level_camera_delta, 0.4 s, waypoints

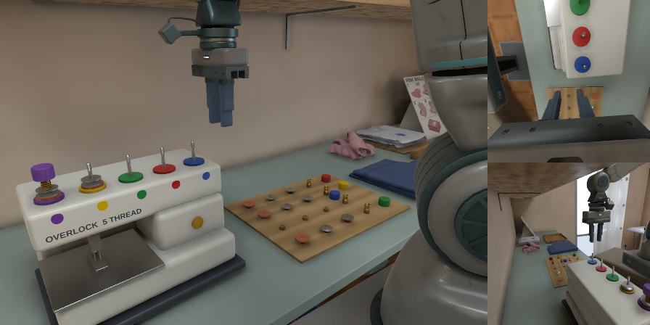R -45 125 594, -1 100 -1, -62 0 79, 28. Base. Camera 418, -1 34 94, 100 2 0

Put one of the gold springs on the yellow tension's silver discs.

R623577561501500500500 B500500500
